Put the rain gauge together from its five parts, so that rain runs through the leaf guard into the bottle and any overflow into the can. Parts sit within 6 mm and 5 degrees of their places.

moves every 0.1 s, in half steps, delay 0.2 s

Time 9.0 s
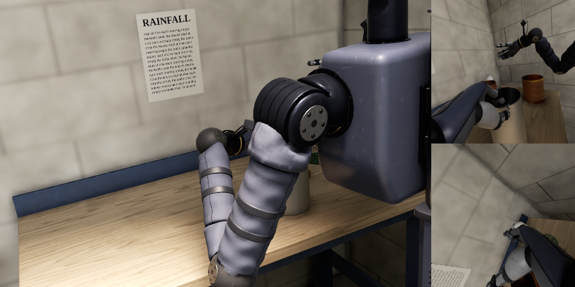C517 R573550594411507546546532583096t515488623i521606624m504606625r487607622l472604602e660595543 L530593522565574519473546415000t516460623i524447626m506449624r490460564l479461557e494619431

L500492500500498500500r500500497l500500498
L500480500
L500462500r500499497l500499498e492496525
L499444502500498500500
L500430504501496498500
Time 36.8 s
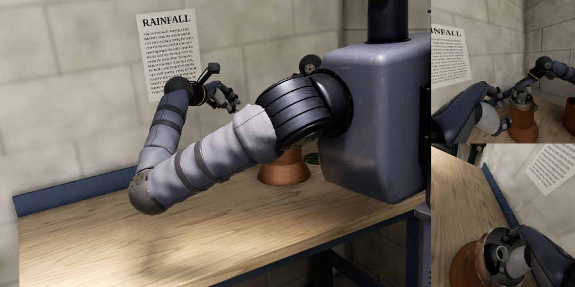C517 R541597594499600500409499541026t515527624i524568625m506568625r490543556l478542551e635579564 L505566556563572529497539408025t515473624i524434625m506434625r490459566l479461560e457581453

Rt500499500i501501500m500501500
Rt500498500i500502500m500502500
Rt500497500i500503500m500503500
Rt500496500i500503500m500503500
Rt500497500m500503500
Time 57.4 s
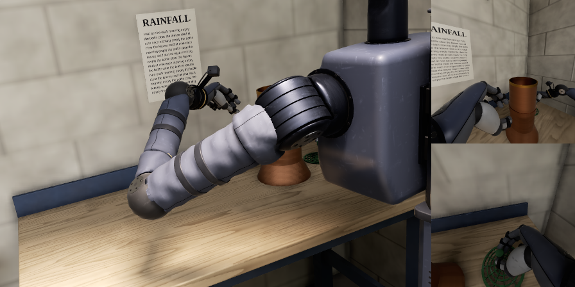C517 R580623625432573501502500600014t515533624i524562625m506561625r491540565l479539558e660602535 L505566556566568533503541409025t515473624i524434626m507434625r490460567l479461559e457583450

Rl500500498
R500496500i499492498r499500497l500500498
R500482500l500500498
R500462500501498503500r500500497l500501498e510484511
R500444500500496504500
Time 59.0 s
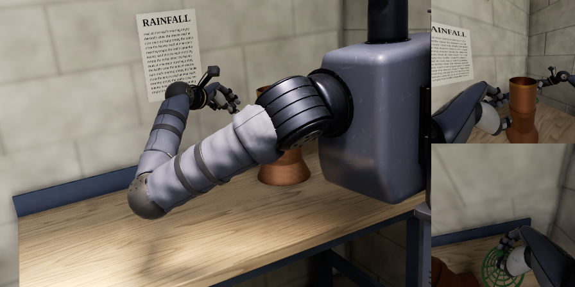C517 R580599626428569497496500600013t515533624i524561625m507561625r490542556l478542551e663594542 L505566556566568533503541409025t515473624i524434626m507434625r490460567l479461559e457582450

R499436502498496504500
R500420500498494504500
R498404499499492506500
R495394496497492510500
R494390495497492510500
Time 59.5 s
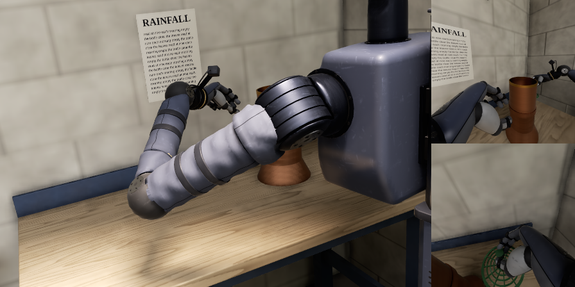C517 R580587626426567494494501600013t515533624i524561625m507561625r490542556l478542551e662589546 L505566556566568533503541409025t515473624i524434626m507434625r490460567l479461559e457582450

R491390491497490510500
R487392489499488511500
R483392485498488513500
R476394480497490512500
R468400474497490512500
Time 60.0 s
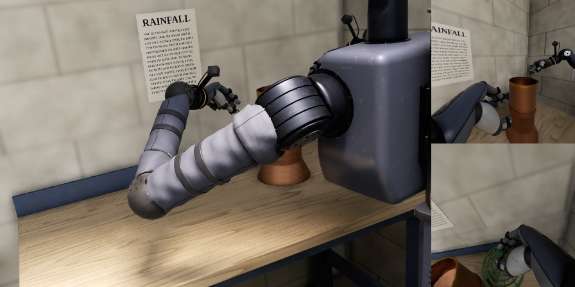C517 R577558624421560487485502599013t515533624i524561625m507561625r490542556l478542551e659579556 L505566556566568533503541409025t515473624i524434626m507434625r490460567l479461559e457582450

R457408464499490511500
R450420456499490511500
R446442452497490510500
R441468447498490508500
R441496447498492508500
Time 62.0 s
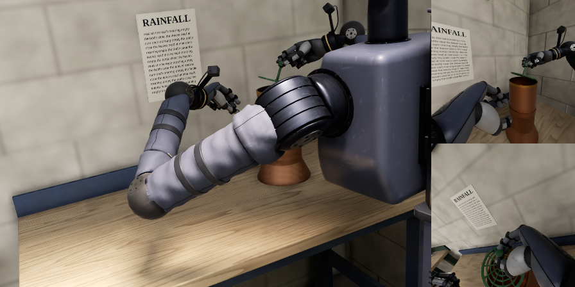C517 R548545597415543470467500594013t516533624i523561625m506560624r490543556l478542551e644584559 L505566556566568533503541409025t515473624i524434626m507434625r490460567l479461559e457582450

R498518499503500493500
R498508499504500491500
R496504498503500488500
R496502498503500488500
R495502497503500488500t500514495
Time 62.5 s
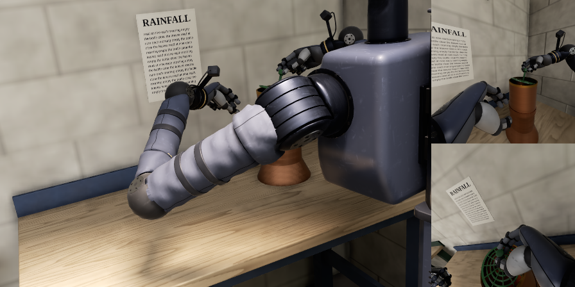C517 R547551597418549472467499594013t515533624i523561625m506560624r490543556l478542551e645586558 L505566556566568533503541409025t515473624i524434626m507434625r490460567l479461559e457582450

R495500497505500489500
R495502497505500489500
R496502498504500491500
R495502497503500490500
R495500497503500490500
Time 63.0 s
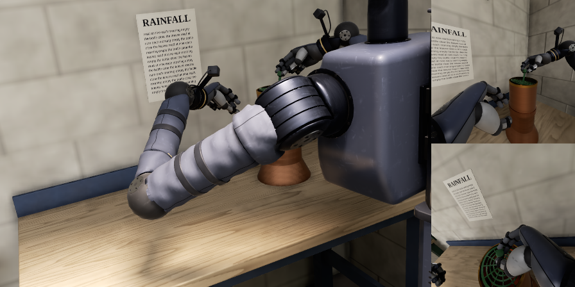C517 R546552596423558474467499594013t515533624i523561625m506560625r490543556l478542551e644582561 L505566556566568533503541409025t515473624i524434626m507434625r490460567l479461559e457582450

R495502497503500490500
R496502498503500493500
R498500499
hold
hold
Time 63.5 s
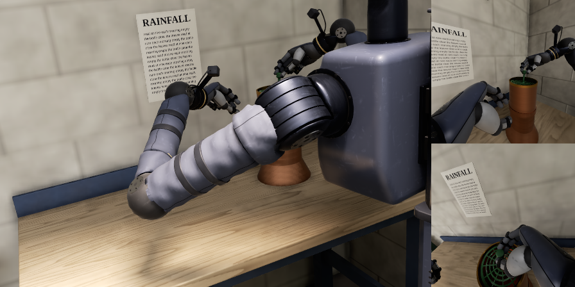C517 R545553596428565475467499594013t515533624i523561625m506561625r490543556l478542551e642579563 L505566556566568533503541409025t515473624i524434626m507434625r490460567l479461559e457582450

hold
R496502498502500496500
R495504497503500493500
R493506497503500490500
R493506497503500488500
R492504498503500488500
R493504497503500488500
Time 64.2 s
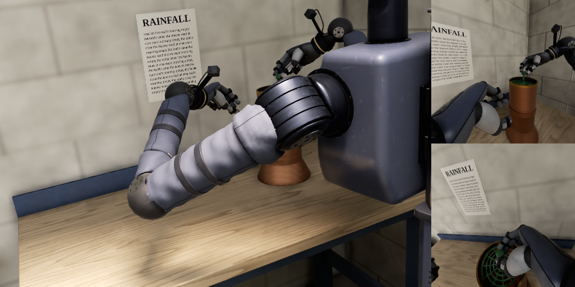C517 R544553596431568476467499594013t515533624i523561625m506561625r490543556l478542551e641578564 L505566556566568533503541409025t515473624i524434626m507434625r490460567l479461559e457582450

R493506497505500489500
R495506497504500491500
R496510498503500495500
R498514499502500496500
R498516499
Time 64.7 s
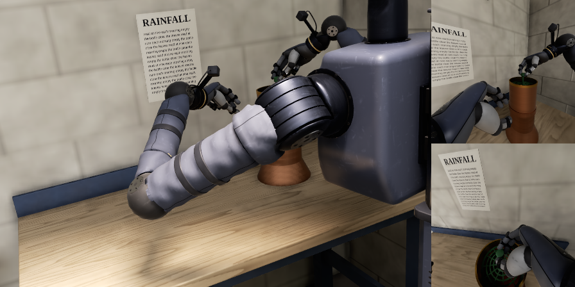C517 R543555595438576479467499594013t515533624i523561625m506561625r490543556l478542551e638575566 L505566556566568533503541409025t515473624i524434626m507434625r490460567l479461559e457582450

R500516500
R500516500m500496498
R500514500
R500508500
hold
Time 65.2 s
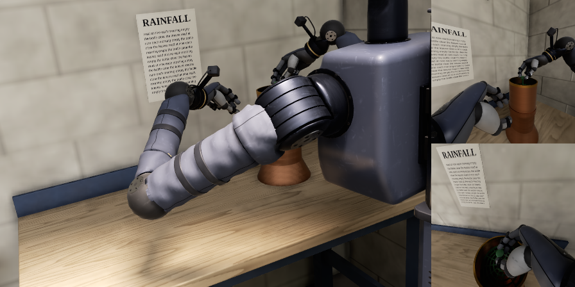C517 R542560595439577480467499594013t515533624i523561625m506561625r490543556l478542551e638577565 L505566556566568533503541409025t515473624i524434626m507434625r490460567l479461559e457582450

R500504500498500499500
hold
Rt500510497i499493498m500496499
Rt500503499i500498499m500499499
Rt500499500i500501500m500501500
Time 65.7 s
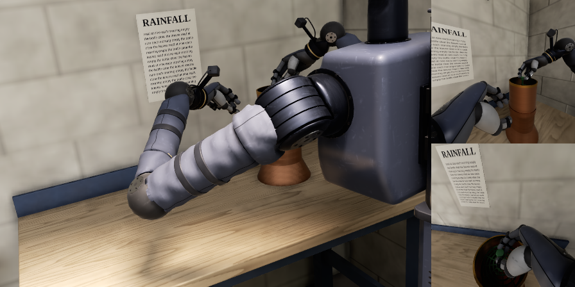C517 R542560595439577479467499594014t515533623i523562625m506562625r490543556l478542551e639577564 L505566556566568533503541409025t515473624i524434626m507434625r490460567l479461559e457582450

Rt500498500i500502500m500502500
Rt500497500i500503500m500503500
Rt500496500i500504500m500504500
Rt500492500i500507500m500508500r500498503l501498502
Rt500492501r501497504l500499503
Rm500505501r500498506l501498506
Ri500502501l500500504
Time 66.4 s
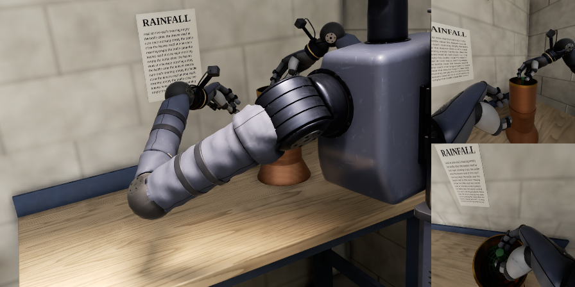C517 R542561595440577479467499594028t515526624i523569625m506569625r490541558l478541552e639577564 L505566556566568533503541409025t515473624i524434626m507434625r490460567l479461559e457582450

R502498501i500501500l500500502
R506484501r500500502l500500502
R510470503r500500502
R512456503r500500502
R510448503r500500502l500500501
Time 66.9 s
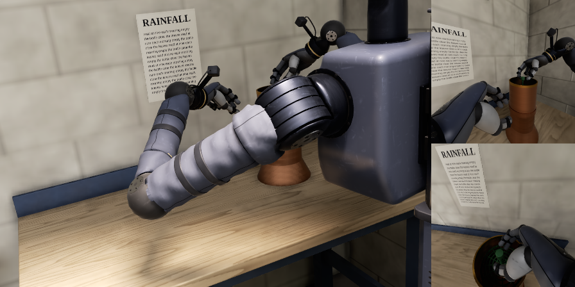C517 R543559595439577479467499594035t515522624i523572625m506572626r490540564l478540558e639577565 L505566556566568533503541409025t515473624i524434626m507434625r490460567l479461559e457582450

R493446497
R472446489
R444446478l501499501 L500500500
R424448473
R419458470
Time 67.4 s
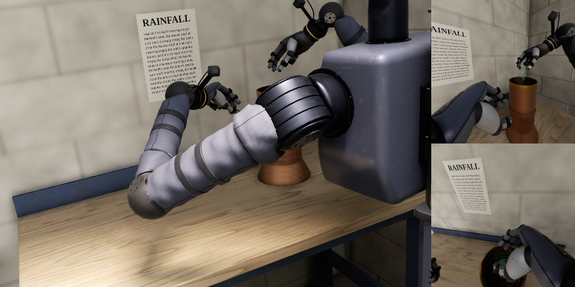C517 R541545594439577479467499594035t515522624i523572625m506572626r490540566l478540559e633569569 L505566556566568533503541409025t515473624i524434626m507434625r490460567l479461559e457582450

R427470472
R444484478
R461492484
R481498493
hold
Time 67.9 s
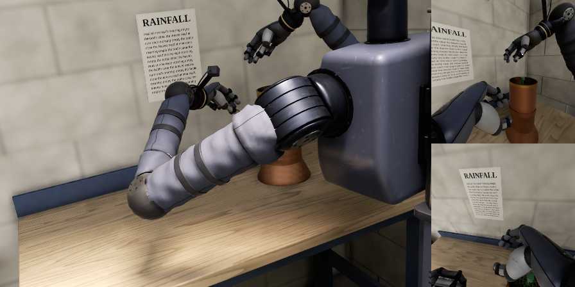C517 R522537587440577479467499594035t515522625i523572625m506572626r490540566l479539560e614561572 L505566556566568533503541409025t515473624i524434626m507434625r490460567l479461559e457582450

hold
hold
hold
hold
hold
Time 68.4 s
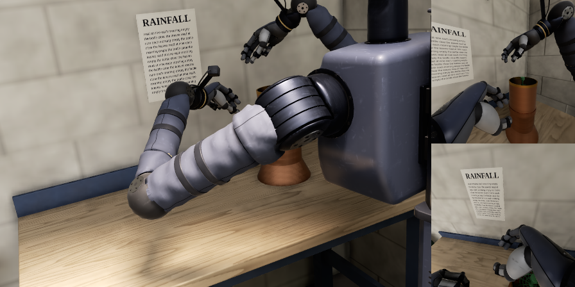C517 R521537587439577479467499594035t515522625i523572625m506572626r490540566l479539560e612561571 L505566556566568533503541409025t515473624i524434626m507434625r490460567l479461559e457582450

hold
hold
hold
hold
hold
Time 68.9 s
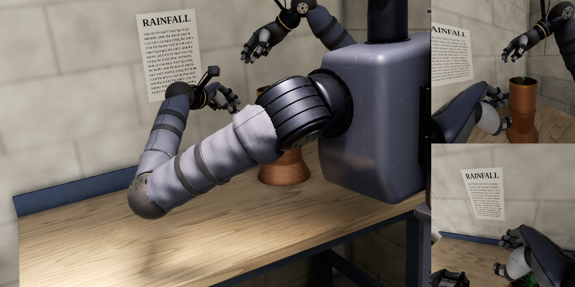C517 R521537587439577479467499594035t515522625i523572625m506572626r490540566l479539560e612561571 L505566556566568533503541409025t515473624i524434626m507434625r490460567l479461559e457582450

done
